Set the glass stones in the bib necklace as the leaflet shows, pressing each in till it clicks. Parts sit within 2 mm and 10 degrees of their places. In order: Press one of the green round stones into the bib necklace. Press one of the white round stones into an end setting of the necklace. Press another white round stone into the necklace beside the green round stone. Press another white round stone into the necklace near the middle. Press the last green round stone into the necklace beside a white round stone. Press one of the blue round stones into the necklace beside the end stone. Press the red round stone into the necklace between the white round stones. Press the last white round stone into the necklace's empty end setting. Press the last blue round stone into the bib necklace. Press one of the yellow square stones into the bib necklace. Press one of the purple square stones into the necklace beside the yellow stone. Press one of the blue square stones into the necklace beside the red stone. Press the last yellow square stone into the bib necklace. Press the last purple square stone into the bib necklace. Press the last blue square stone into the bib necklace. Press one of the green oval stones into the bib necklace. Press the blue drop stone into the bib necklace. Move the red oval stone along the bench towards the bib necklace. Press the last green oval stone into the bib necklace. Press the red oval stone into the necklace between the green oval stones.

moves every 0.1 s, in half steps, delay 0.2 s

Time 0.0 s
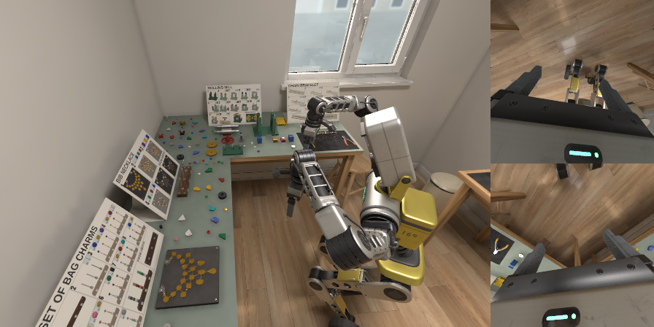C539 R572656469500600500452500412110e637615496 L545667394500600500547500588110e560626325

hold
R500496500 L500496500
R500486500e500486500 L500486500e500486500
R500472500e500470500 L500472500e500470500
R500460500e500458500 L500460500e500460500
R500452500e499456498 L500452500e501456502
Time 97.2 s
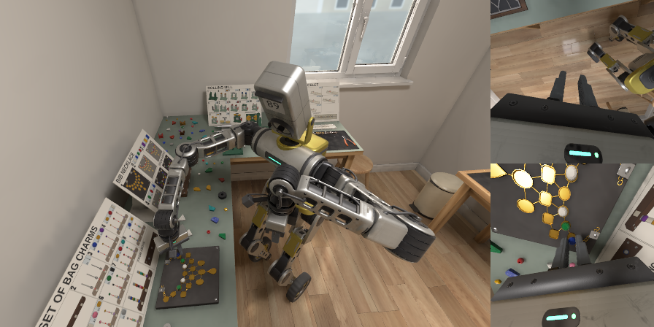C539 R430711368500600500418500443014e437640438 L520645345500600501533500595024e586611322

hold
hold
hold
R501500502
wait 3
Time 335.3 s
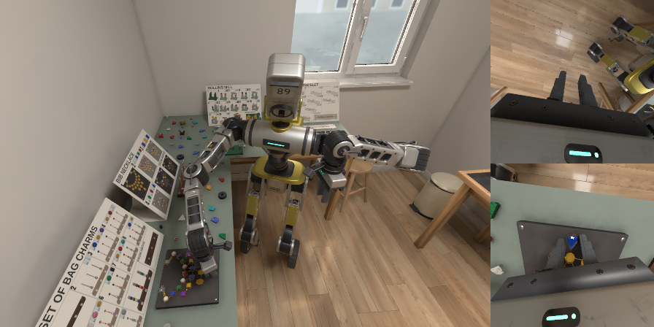C539 R466713354510599504541500409029e448655422 L562644381499600500482500598024e630612393

hold
hold
hold
R504502499502496499500
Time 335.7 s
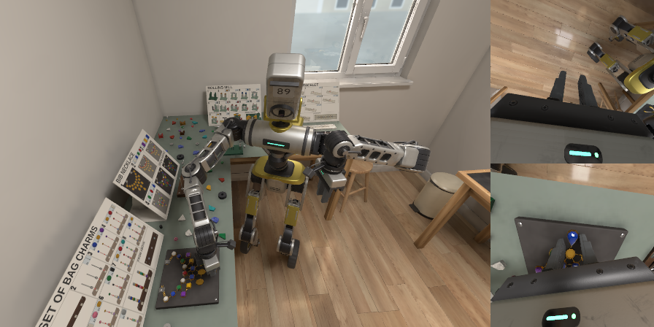C539 R465713354500600499541500409029e445654423 L562644381499600500482500598024e630612393

R507502500503492500500
R506506501
R501510502
R500510500
R500506500
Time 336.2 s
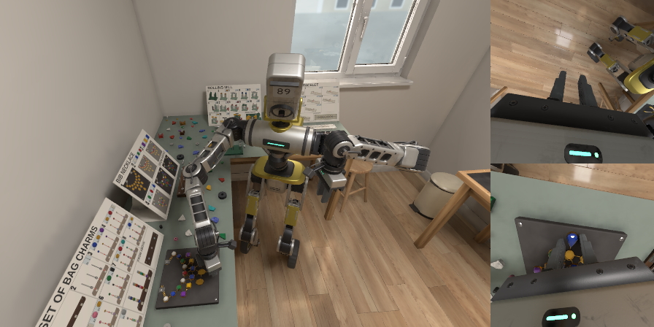C539 R466714354500600501545501410029e447654423 L563644381499600500482500598024e630612393

hold
hold
hold
R500500500500500500480
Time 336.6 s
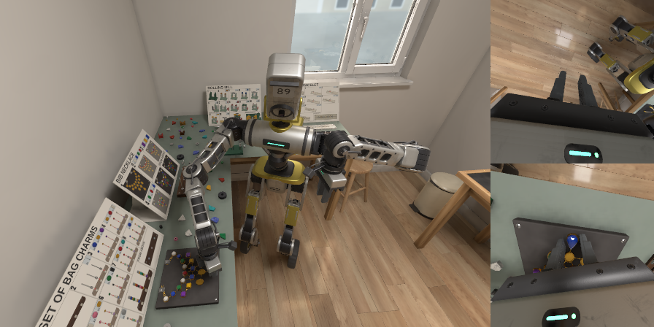C539 R466715354500600501545501410029e447655423 L562644381499600500482500598024e630612393

hold
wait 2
R498486501
R498462501500502500500
R491434511500504500500
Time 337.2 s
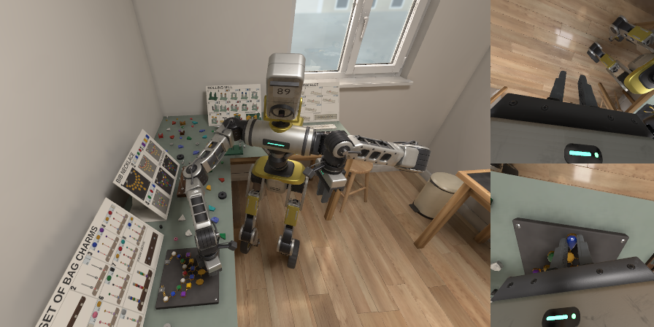C539 R466715354500600501545501411019e447655423 L563644381499600500482500598024e630612393

R475414530500510500500
R451422555499512498500
R430450577499514498500
R419474593502514499500
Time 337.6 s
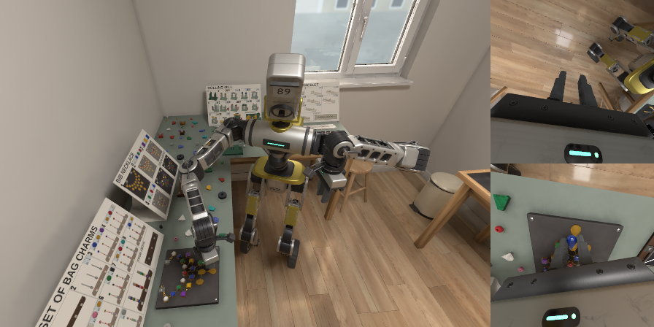C539 R464703357500600500541501409019e441650425 L563645381499600500482500598024e630612393

R417484596503514500500
R417488596502512499500
R417488596502512499500
R415488598500514500500
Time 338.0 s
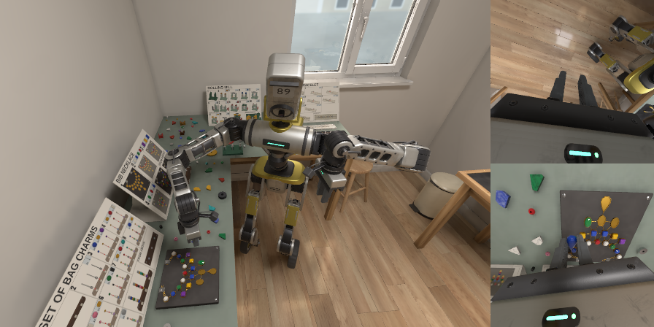C539 R448695374500600500532500405019e423648442 L562644381499600500482499598024e630612393

R417486596500514500500
R417486596502514499500
R417486594502514499500
R420488591500512500500
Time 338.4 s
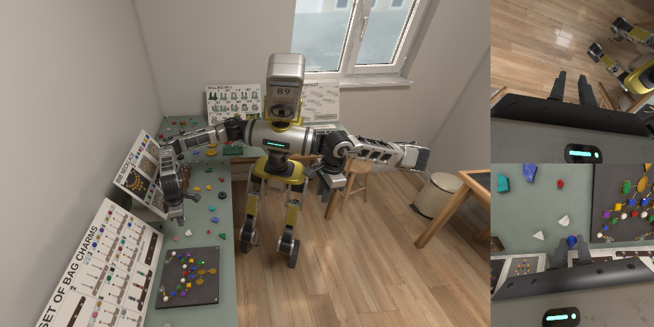C539 R430692395500600499523499403019e412646465 L562644381499600500482499598024e630612393

R424488586501512502500
R436488573501510502500
R452492554500508500500
R470496534
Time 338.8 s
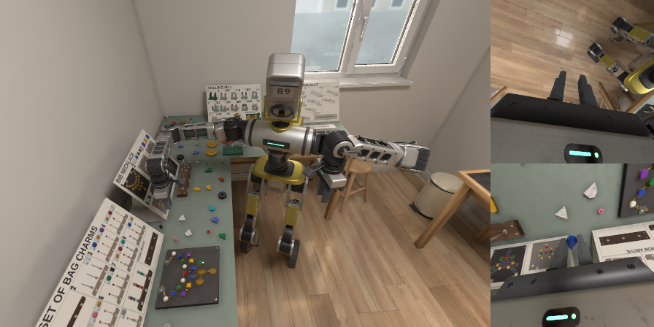C539 R413689414500600499513499401019e409642486 L562644381499600500482500598024e630612393

hold
hold
hold
hold
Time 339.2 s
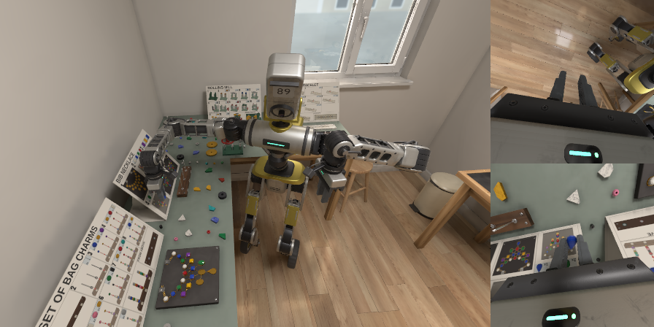C539 R406688422500600499510499401019e409640494 L562644381499600500482500598024e630612393

hold
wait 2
B500500498
B500500492
R499500498 B500500484
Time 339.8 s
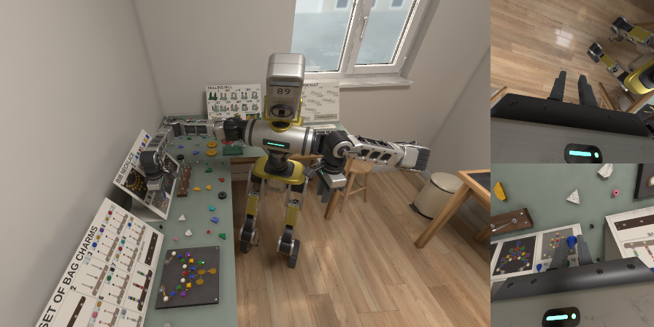C539 R406688422500600499510499401019e409640494 L562644381499600500482500598024e630612393

B500500475
R498500501 B500500466
B500500458
R500500503500502500500 L497500500 B500500451
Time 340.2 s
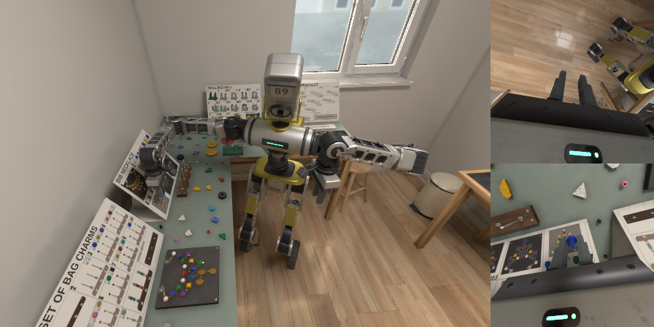C539 R403688429500600499504499400019e410640499 L557644380499600500487500599024e627612390

B500500444
B500500437
B500500432
B500500427
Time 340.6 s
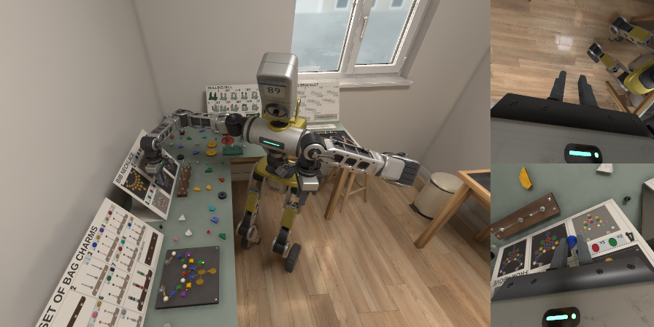C539 R397688451500600499488499401019e414640518 L542645379499600500503500600024e613612378

B500500423
R501500502 B500500420
B500500417
B500500416
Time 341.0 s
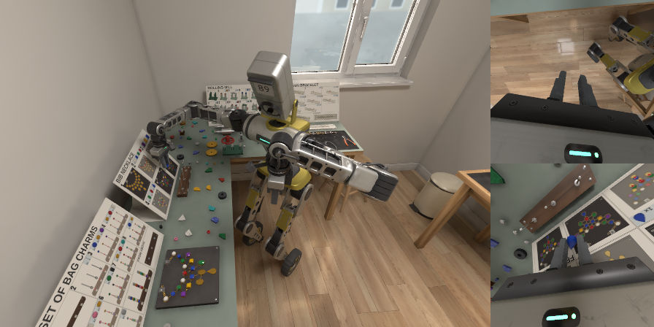C539 R394688483500600499467499406019e425640544 L519645381500600501524499597024e590612365

B500500416
B500500416
B500500417
B500500420
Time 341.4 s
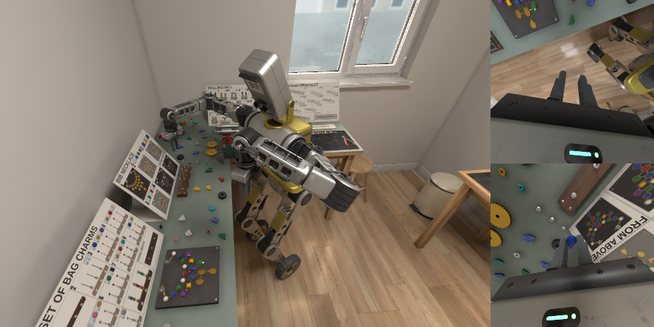C539 R400688519500600499445499417019e445640570 L496645389500600501547499588024e560612356

B500500424
B500500428
B500500433
B500500438
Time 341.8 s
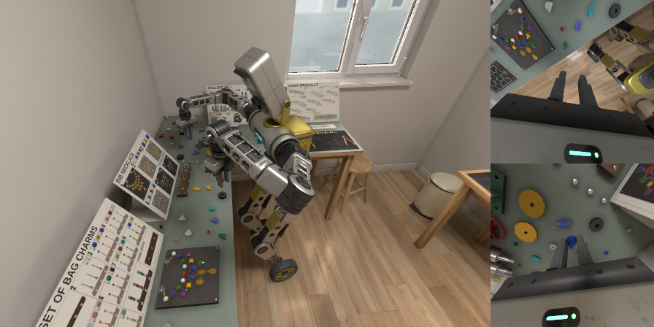C539 R413688550499600499427499432019e469640590 L476644401500600501567499575024e530612355

B500500445
B500500452
R499500498 B500500459
B500500467
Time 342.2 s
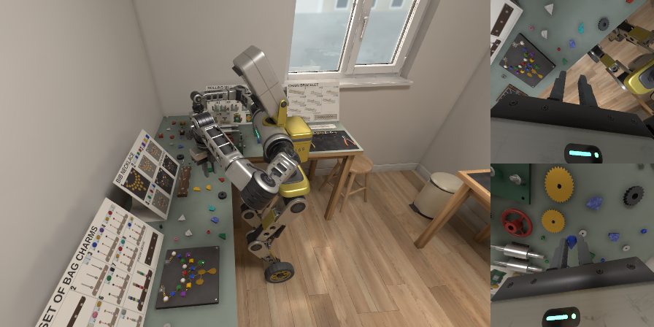C539 R427688572499600499416499446019e491640601 L463644414500600501579500562024e507612359

L502500499 B500500476
R499500498 B500500485
R498498497
B493500499
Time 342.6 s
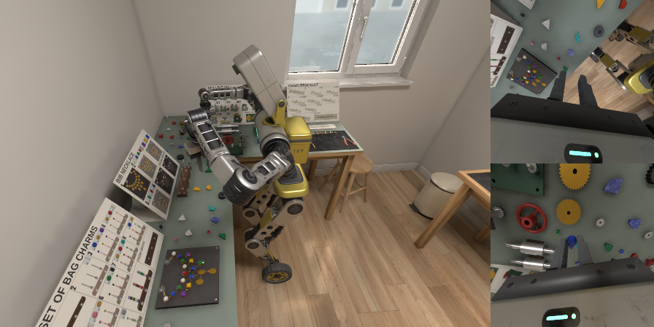C539 R436688581499600500411499453019e503640605 L458645421500600501584500554024e495612363

B481500500
R503500500500498500500 L504498499 B466500499
R504498502 B454500499
B444500499
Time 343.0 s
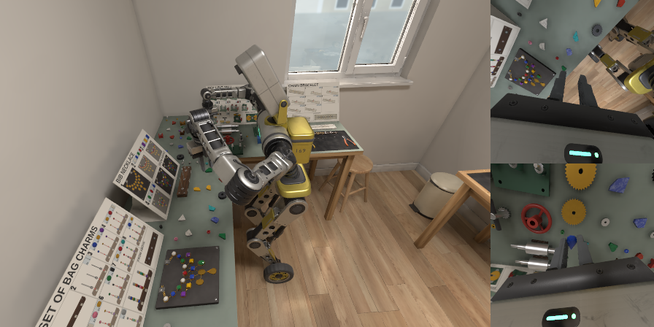C539 R441688582500600500411500454019e507640606 L462645422500600501584499554024e497612363

B439500499
B438500499
B442500499
B449500500
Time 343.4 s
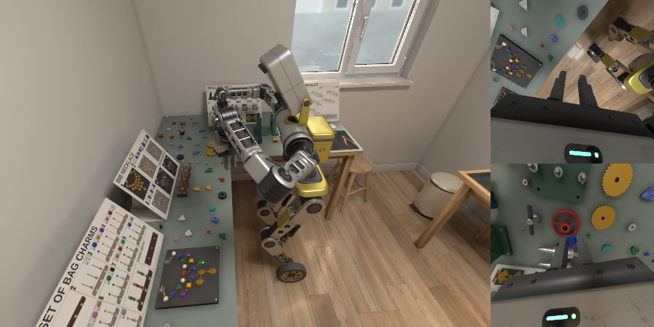C539 R465688584500600500411500454019e530640607 L486644423500600501584500554024e519612365

B459500500
B471500500
B486500500
B497500502
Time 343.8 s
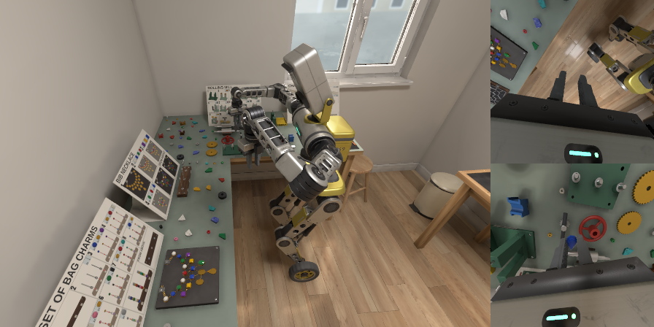C539 R486688585499600500411499454019e552640608 L507644424500600501584500554024e542612366

B501500507
B501500515
B500500523
R499500498 B500500530
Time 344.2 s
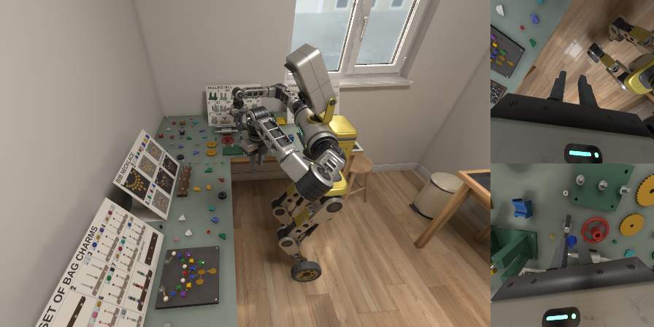C539 R486688584500600500412500452019e555640608 L509645423500600501584500555024e546612366

B499500536
B499500543
L502500499 B500500549
B500500555
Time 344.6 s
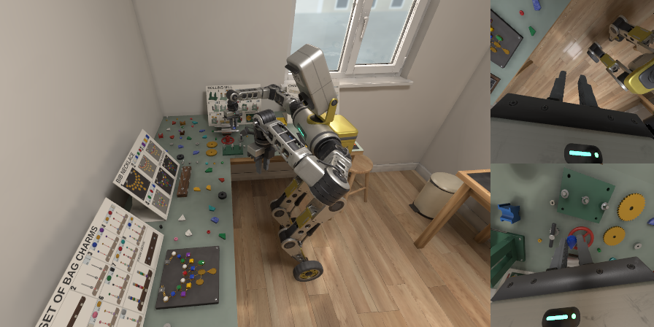C539 R477688573500600500417500444019e544641605 L515644416500600501578500562024e556612362

R499500498 B500500560
L502500499 B500500566
B500500570
R499500498 B500500574
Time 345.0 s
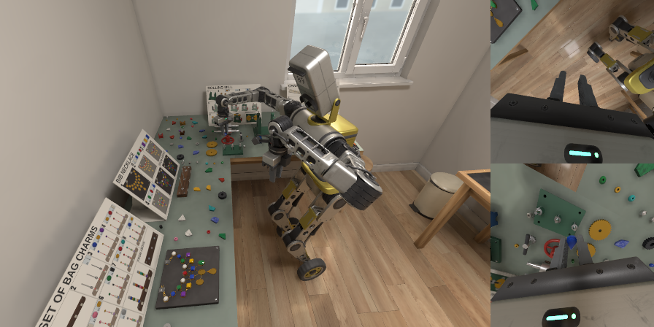C539 R464688553500600500427500431019e525641596 L528644404500600501567500574024e575612358

B500500578
B500500581
B500500583
B500500585
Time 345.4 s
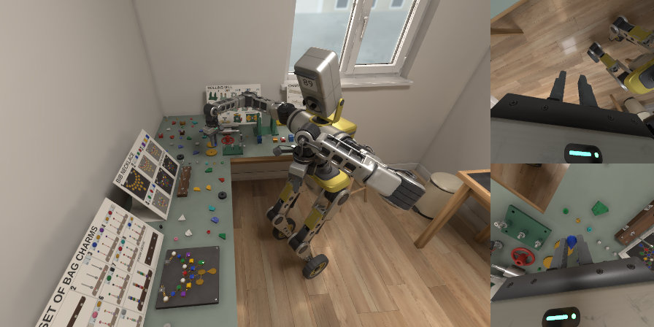C539 R451688522500600500444500417019e502641579 L547644392500600501549500587024e603612358

B500500586
B500500586
B500500586
B500500586
